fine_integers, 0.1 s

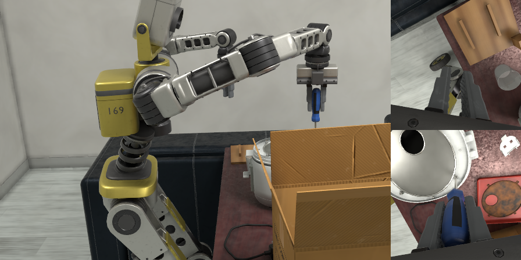R 502 -81 320, -2 1 -100, 98 -19 -2, 24. L 290 390 243, -1 0 -100, 69 -73 0, 15. Base. Camera 128 -1618 817, 1 94 -33, 100 -4 -7
50216,-8135,31957,-24060,-19851,151,2393,29042,39048,24276,-29166,-11627,120,1451,0,0,0

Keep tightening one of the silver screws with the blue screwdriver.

50115,-8141,32009,-19762,-24125,133,0,29031,39051,24291,-29170,-11627,111,1451,-5,1,0
